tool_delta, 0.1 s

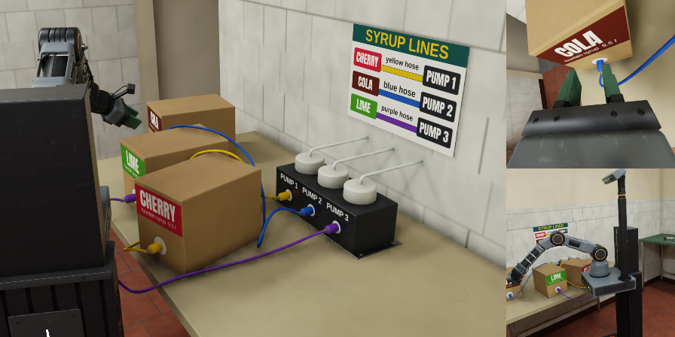R -390 571 1763, 63 58 51, 36 35 -86, 36. Base. Camera 751, 0 39 92, 100 0 0

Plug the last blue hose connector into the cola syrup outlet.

R521489465501500499524
